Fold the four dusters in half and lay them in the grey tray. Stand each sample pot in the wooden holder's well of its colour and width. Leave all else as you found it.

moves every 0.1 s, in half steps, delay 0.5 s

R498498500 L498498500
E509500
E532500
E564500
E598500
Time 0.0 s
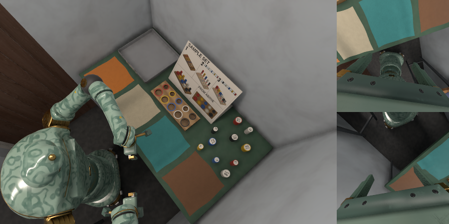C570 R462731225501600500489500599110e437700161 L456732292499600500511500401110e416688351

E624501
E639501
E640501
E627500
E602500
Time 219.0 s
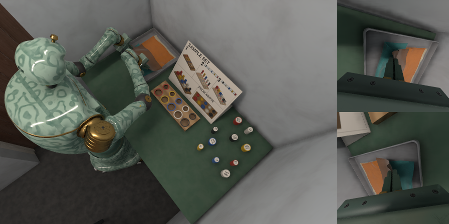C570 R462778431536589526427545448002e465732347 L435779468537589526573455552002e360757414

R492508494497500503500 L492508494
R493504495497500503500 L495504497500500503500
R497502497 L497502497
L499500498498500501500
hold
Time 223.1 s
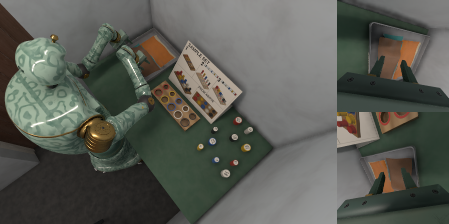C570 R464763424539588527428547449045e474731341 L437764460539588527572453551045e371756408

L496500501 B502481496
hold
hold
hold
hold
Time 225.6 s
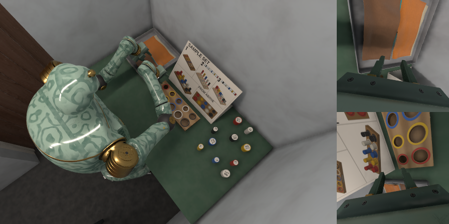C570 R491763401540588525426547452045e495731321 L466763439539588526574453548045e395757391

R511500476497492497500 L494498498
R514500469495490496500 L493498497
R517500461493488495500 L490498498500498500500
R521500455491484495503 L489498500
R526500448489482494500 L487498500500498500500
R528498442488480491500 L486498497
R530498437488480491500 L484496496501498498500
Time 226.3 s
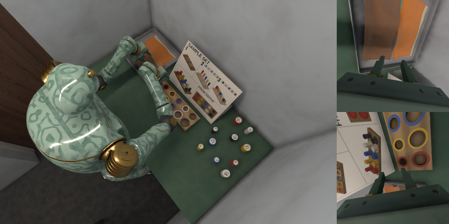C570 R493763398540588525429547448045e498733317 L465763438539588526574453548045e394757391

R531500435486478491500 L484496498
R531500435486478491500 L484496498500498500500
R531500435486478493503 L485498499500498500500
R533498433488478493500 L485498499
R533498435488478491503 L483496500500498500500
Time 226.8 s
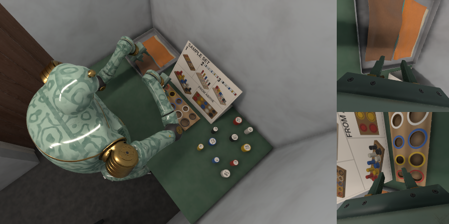C570 R500763382542588524443546432048e506734305 L461763438540588527573452549045e392758390

R531498435486478491500 L483496500
R531500435486478491500 L484498498500498500500
R533500435488478491500 L484498498
R533500433488478493500 L484496498501498498500
R533498433486478493500 L483496500
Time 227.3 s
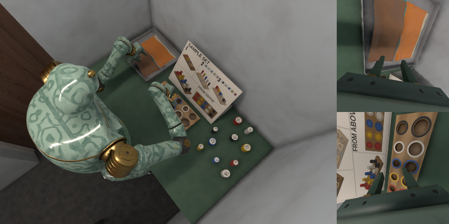C570 R509763365544587524463541417052e515733288 L457762438540588527572452550045e390759388

R533498433486478491500 L483498500
R533500433488478491500 L485498499502500501500
R534502432488478491500 L485498499503500499500
R532502431486478491500 L484496498
R531500433486478491500 L483496500
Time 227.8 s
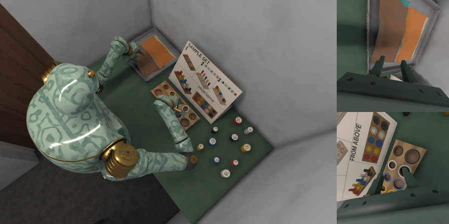C570 R517763349546586523483534408052e520728268 L453762438540587528571451551045e388760387

R533502433488478491500 L485498501
R536504432488478493500 L485498501501500498500
R533504433488478493500 L483496500
R533504435488478491500 L480496501e480502501
R531504439488478491500 L480498501
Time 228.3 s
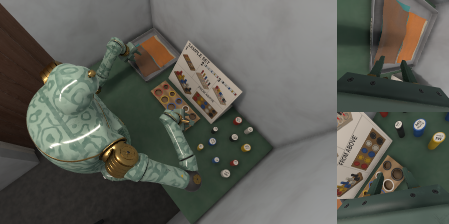C570 R526763331548584523505523403052e521719247 L449761438541587529570450551045e385760386

R530506443488478491500 L483498500501500498500
R527508450490482492500 L485496501
R522510457491484495500 L485496501503500499500
R519516466493488495500 L485498501
R514522473494492498500 L487498501501500498500
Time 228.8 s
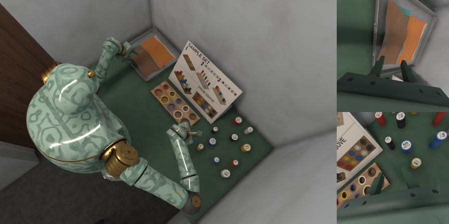C570 R536765312550583524528510405052e517705228 L444760438541586529570449550045e381761386

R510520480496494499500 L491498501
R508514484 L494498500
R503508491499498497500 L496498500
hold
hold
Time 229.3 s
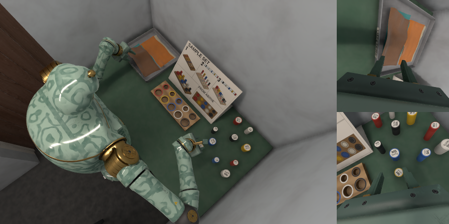C570 R542768302551582525541502409052e513697220 L440760438542585530569448550045e377761385

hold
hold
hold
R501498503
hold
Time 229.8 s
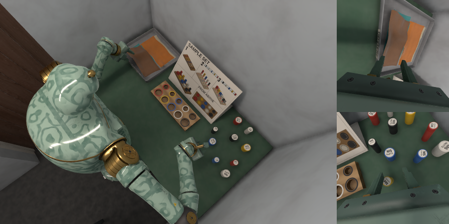C570 R543771299552582525543500410052e512696219 L439760439543585530569447550045e377761385

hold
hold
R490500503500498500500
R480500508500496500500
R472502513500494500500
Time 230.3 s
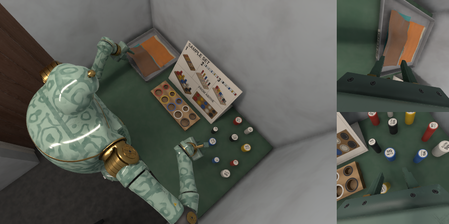C570 R543771300552582525543500410052e512697219 L439760439543585530569447550045e377761385

R468502516499494502500
R466502517499492502500
R466502517500492500500
R472502513500494500500
R477500511500496500500
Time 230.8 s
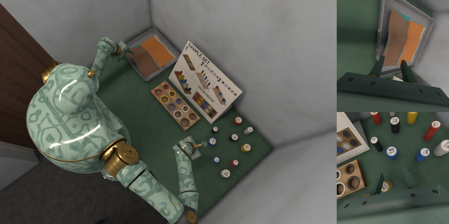C570 R540771301551582526546500411052e512698220 L439760439543585530569447550045e377761385

R487500506
R495500502
hold
hold
R500506500
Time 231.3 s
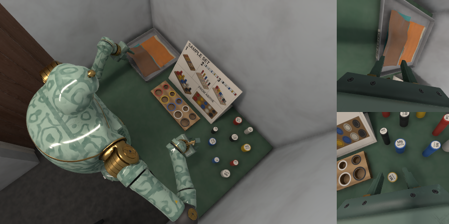C570 R532771305549582529551500414052e513701221 L439760439543585530569447550045e377761385

R498514499500500500497
R498520499
R499524497
R499526497
R498524499
R498520499
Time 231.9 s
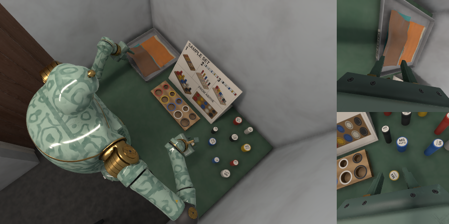C570 R531773306549582529551500414052e513702222 L439760439543585530569447550045e377761385

R498516499
R498510499
hold
hold
hold
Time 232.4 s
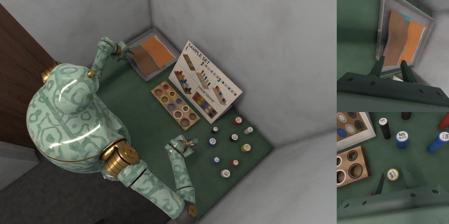C570 R531779305549582529551500414049e513706223 L439760439543585530569447550045e377761385

R501498498502500501497
R501498496
R501500496500500500497
R501500498
R500500500500500500497
hold
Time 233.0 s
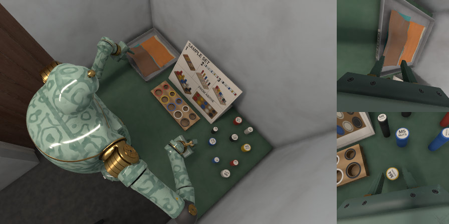C570 R531781305549582529551500414046e513706223 L439760439543585530569447550045e377761385

R500498500501500498497
hold
R498500499500498500497
hold
R501500498500500500497
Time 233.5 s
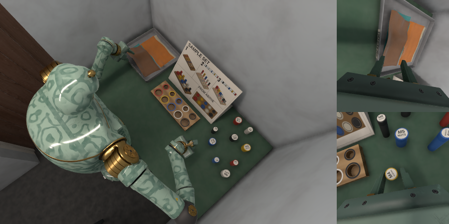C570 R531781305549582529551501414040e513706223 L439760439543585530569447550045e377761385

hold
R500498500500500500497
hold
R500498500500500500497
hold
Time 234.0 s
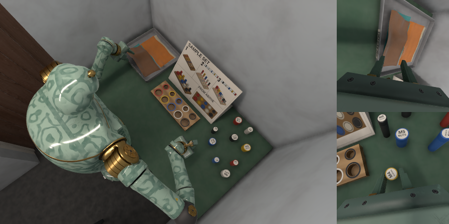C570 R531781305549582530551500414031e513706222 L439760439543585530569447550045e377761385

R500500500500500500497
R500500500500500500497
R498500499500500500497
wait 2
R500498500500500500497
hold
R500490500
R498482499
R499472502
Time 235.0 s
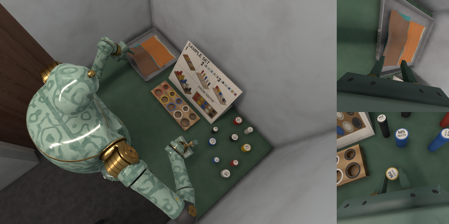C570 R531781305549582530551500414029e513706222 L439760439543585530569447550045e377761385

R499468504
R499466508
R497468514
R493470531498498499500
R488472549498494499500
R487476563500494500500
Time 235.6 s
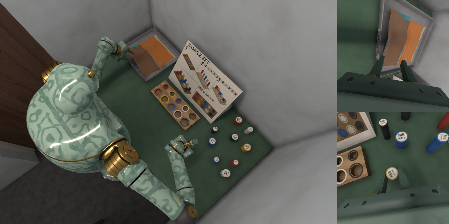C570 R531776305549582530551500414029e513703222 L439760439543585530569447550045e377761385

R485484569500494500500
R483492568500494500500
R483496564502494501500
R482500559502496501500
R481500561501496498500
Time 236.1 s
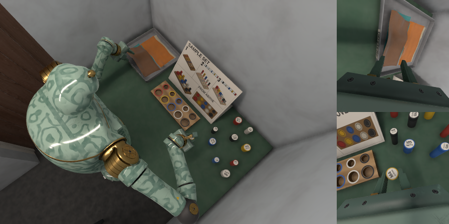C570 R529768315548582531554500416029e516708228 L439760439543585530569447550045e377761385

R479500563500494500500
R479498563500494500500e508526565
R479500563500494500500
R479500563500494500500
R477498562502494501500
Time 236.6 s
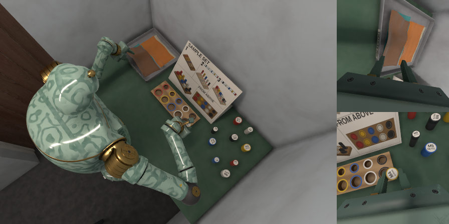C570 R524767334547582533558500419029e520720244 L439760439543585530569447550045e377761385

R477498562502494501500
R477500562500494500500
R477500562501494498500
R476498559
R476498559502494501500
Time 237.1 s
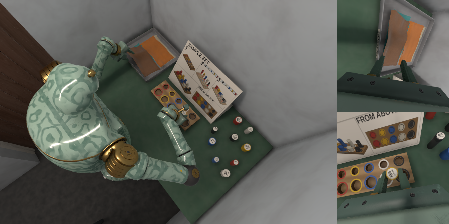C570 R519767349545582535562500422029e520727262 L439760439543585530569447550045e377761385

R478498560500494500500
R478500558500494500500
R478500558502494501500
R480502554502494501500
R481510546
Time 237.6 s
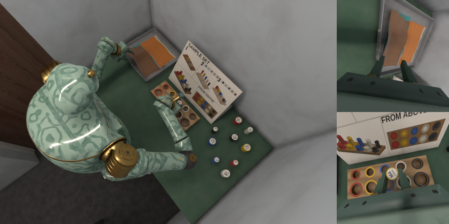C570 R512767367543582538567500425029e518731278 L439760439543585530569447550045e377761385

R483516541500496500500
R486518533
R490516528
R490514520502498501500
R493508514
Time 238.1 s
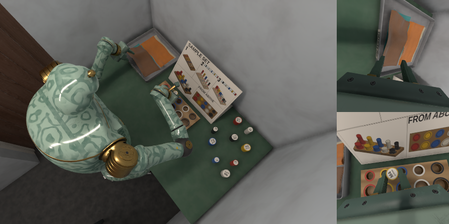C570 R506769382541582540570500428029e514732292 L439760439543585530569447550045e377761385

R497504507500498500500
hold
R498500499
hold
hold
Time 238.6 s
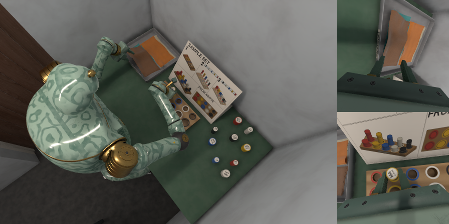C570 R504772388540582541571500430029e511733298 L439760439543585530569447550045e377761385

hold
R499502497
R497506497
R495508496
R496506499
R498504499
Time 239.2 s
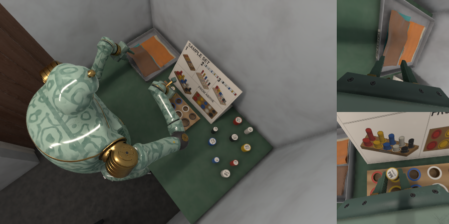C570 R504773388540582541571500430029e510733298 L439760439543585530569447550045e377761385

R498502499500500500497
hold
hold
hold
hold
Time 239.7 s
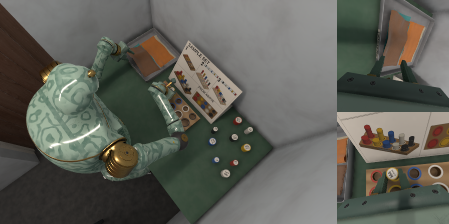C570 R503775388540582541571500430029e510734298 L439760439543585530569447550045e377761385

hold
R500500500
R500504500
R500506500
R500498500
R498496499500500500497
R500496500500500500497
R498500499500500500497
hold
R500498500500500500497
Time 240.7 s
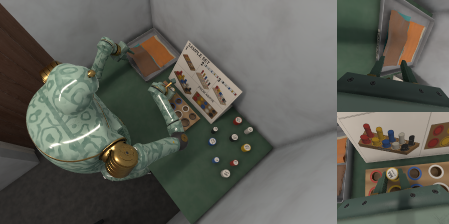C570 R503775388540582541571500430029e510734298 L439760439543585530569447550045e377761385

hold
R501498498
R502498494
hold
hold
hold
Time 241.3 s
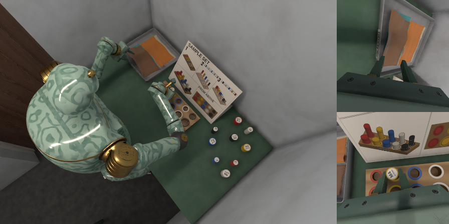C570 R503775388540582541571500430029e510734298 L439760439543585530569447550045e377761385

hold
R501498498
R501500496
hold
R498502499
R498504499
R500506500
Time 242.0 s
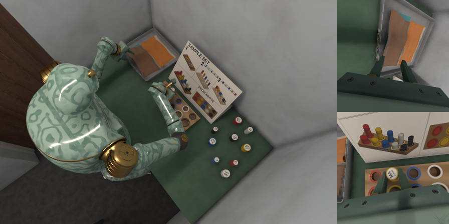C570 R504775387540582541571500430029e510734297 L439760439543585530569447550045e377761385

R501508498
R501506498
R500506500
R500506500
R499508497
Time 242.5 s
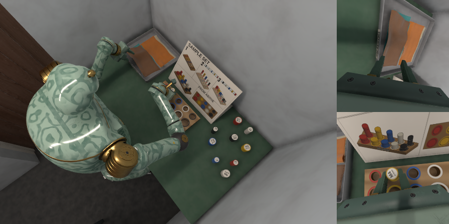C570 R504776387540582541571500430029e510734297 L439760439543585530569447550045e377761385

R499508497
R501506498
R501506498
R501508498
R500500500
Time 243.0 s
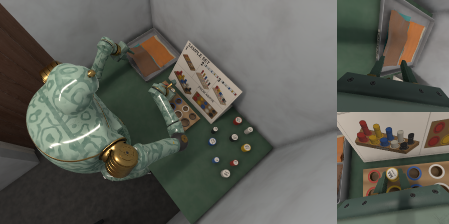C570 R504778387540582541571500430029e510735297 L439760439543585530569447550045e377761385

hold
R501498498500500500497
R501498498500500500497
hold
hold
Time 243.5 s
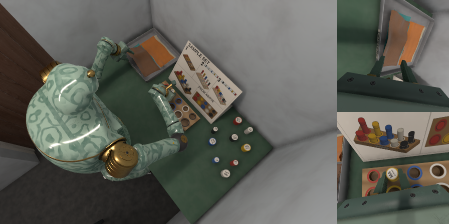C570 R504779387540582541571500430029e510735297 L439760439543585530569447550045e377761385

R501498498500500500512
hold
hold
hold
hold
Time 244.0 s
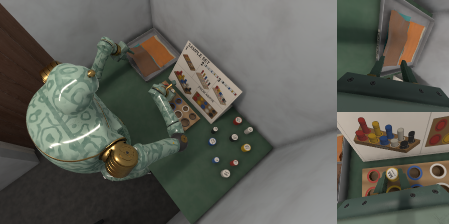C570 R504779387540582541571500430029e510735297 L439760439543585530569447550045e377761385

hold
R500500500
hold
R500494500
R498486499
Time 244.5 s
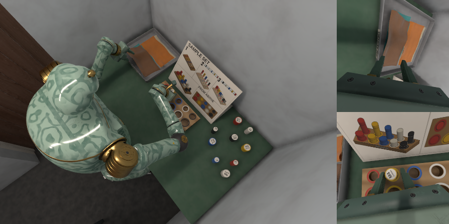C570 R504779387540582541571500430041e510735297 L439760439543585530569447550045e377761385

R498480499
R500476500
R502470501
R501464498
R506462489500502500500
R513464477500504500500
R520474463498506499500
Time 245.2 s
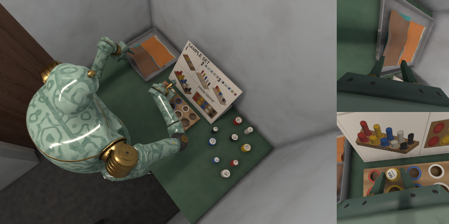C570 R504775387540582541571500430041e510734297 L439760439543585530569447550045e377761385

R526486452498508499500
R528494448500510500500
R528498447500510500503
R529500445500510500500
R530500443500510500500
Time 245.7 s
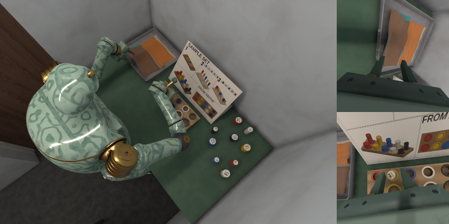C570 R507766382541582540570500428041e514732294 L439760439543585530569447550045e377761385

R530500443498510499500
R532500444498510499500
R532498444500510500500
R531498441500510500500
R531500439500510500500
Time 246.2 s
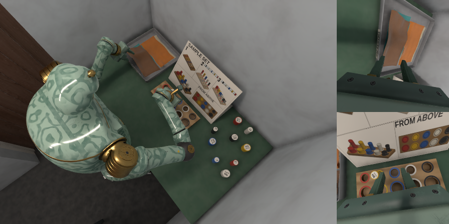C570 R514766369544582537564500423044e518731281 L439760439543585530569447550045e377761385

R531500439498510499500
R531498441498510499500
R531500439500510500503
R533500440500510500500
R533498440501510498500
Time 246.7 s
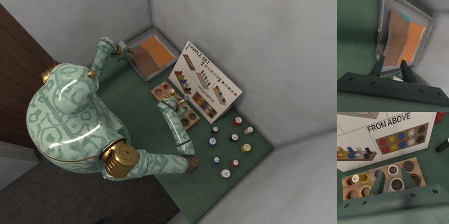C570 R522765354547582532556500417044e521727266 L439760439543585530569447550045e377761385

R532498437498510499500
R532498437498510499500
R533498440500510500500
R533500440500510500500
R533500440500510500500
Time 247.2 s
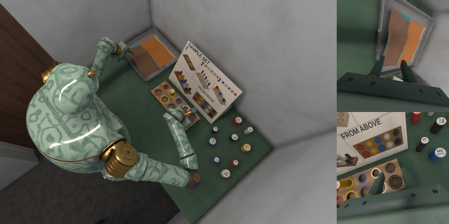C570 R531765338550582528549500413047e521721250 L439760439543585530569447550045e377761385

R533498440500510500503
R533498440500510500500
R533498440500510500500
R533500440498510499500
R535500440498510499500
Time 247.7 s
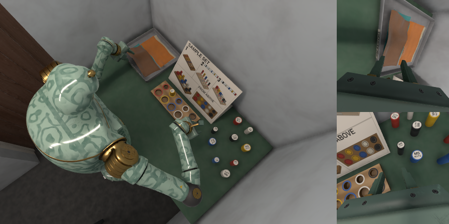C570 R540766322552582523540500409047e519712235 L439760439543585530569447550045e377761385

R534498442500508500500
R534498442500510500500
R534498444500510500500
R533498446500510500500
R532500450500508500500
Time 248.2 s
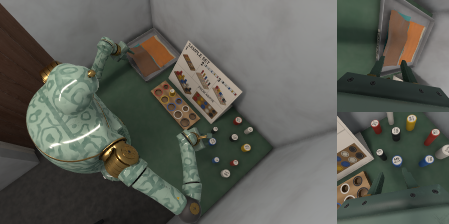C570 R550766304555582517531499405050e515702224 L439760439543585530569447550045e377761385

R530502454500506500500
R526506459500506500500
R523510466499506497500
R517514478
R506518489500502500500
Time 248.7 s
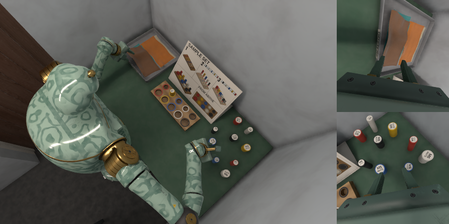C570 R558766291556582513523500403050e511692217 L439760439543585530569447550045e377761385

R501518498
R500516500500502500500
R500510500
R498504499
R498500499
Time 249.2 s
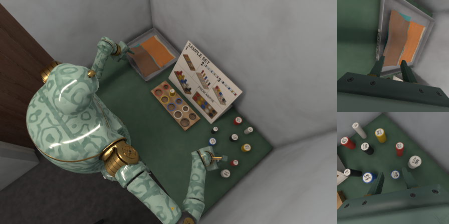C570 R565768282557582511519499402050e510690216 L439760439543585530569447550045e377761385

hold
hold
R500504500
R500512500500500500496
R500518500
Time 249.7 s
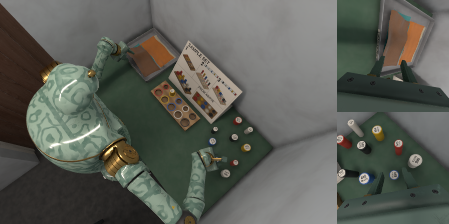C570 R564772282557582510518500402050e510692216 L439760439543585530569447550045e377761385

R500522500500500500497
R498526499
R498526499
R501522498
R501516498
R498510499
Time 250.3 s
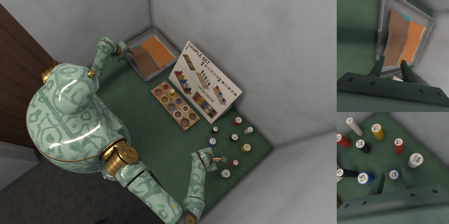C570 R565774282557582510518500402043e511694217 L439760439543585530569447550045e377761385

hold
hold
R500498500500500500496
hold
R500498500500500500496
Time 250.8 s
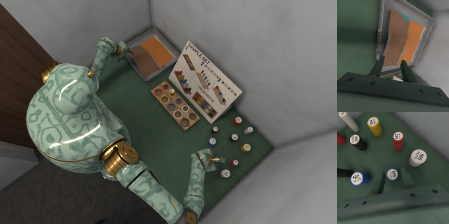C570 R565780282557582510518500402043e512697218 L439760439543585530569447550045e377761385

hold
R500500500500500500496
hold
R500498500500500500496
hold
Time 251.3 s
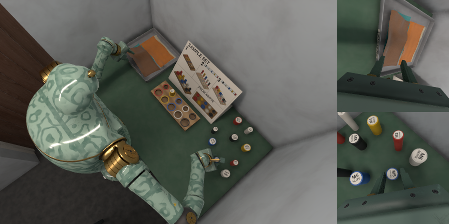C570 R565781282556582510518500402035e512697218 L439760439543585530569447550045e377761385

R500498500500500500496
hold
hold
hold
R498492499
